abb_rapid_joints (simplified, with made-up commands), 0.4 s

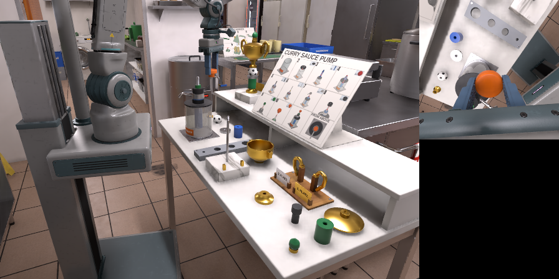R joints -47 6 -25 114 3 61 63, 423 162 318, 0 0 -100, -66 -75 0, 41. Torso joints 495. Base. Camera 211 -935 527, 17 90 -41, 98 -18 0
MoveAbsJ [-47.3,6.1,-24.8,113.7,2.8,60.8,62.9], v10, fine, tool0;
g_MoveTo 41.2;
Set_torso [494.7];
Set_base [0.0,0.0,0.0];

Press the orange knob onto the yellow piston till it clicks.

MoveAbsJ [-58.1,9.8,-23.2,110.2,4.5,60.9,74.6], v300, fine, tool0;
g_MoveTo 31.4;
